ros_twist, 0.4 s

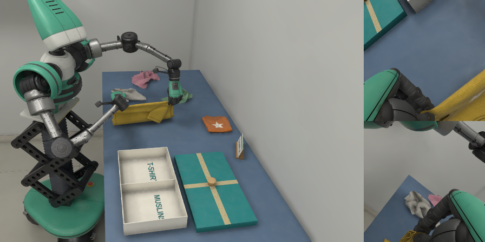R 304 62 135, -19 46 -87, -34 80 50, 0, tips 16 37 125, 22 50 126, 7 51 126, -13 47 122, -28 49 109. L 583 181 134, -16 35 -92, -37 85 38, 0, tips 15 -38 125, 22 -51 126, 4 -49 126, -12 -47 122, -28 -49 110. Base. Camera 823 -1391 990, -9 85 -52, 99 15 7

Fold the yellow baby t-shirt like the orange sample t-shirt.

right_twist: {linear: {x: -0.023, y: 0.052, z: 0.042}, angular: {x: 0.32, y: 0.15, z: 0.00}}
right_gripper: {position: 0.000}
right_thumb: {thumb_x: 0.000, thumb_y: 0.000, thumb_z: 0.000}
right_index: {index_x: 0.000, index_y: 0.000, index_z: 0.000}
right_middle: {middle_x: 0.000, middle_y: 0.000, middle_z: 0.000}
right_ring: {ring_x: 0.000, ring_y: 0.000, ring_z: 0.000}
right_little: {little_x: 0.000, little_y: 0.000, little_z: 0.000}
left_twist: {linear: {x: -0.024, y: 0.053, z: 0.043}, angular: {x: 0.25, y: 0.10, z: 0.00}}
left_gripper: {position: 0.000}
left_thumb: {thumb_x: 0.000, thumb_y: 0.000, thumb_z: 0.000}
left_index: {index_x: 0.000, index_y: 0.000, index_z: 0.000}
left_middle: {middle_x: 0.000, middle_y: 0.000, middle_z: 0.000}
left_ring: {ring_x: 0.000, ring_y: 0.000, ring_z: 0.000}
left_little: {little_x: 0.000, little_y: 0.000, little_z: 0.000}
cmd_vel: {linear: {x: 0.000, y: 0.000}, angular: {z: 0.000}}
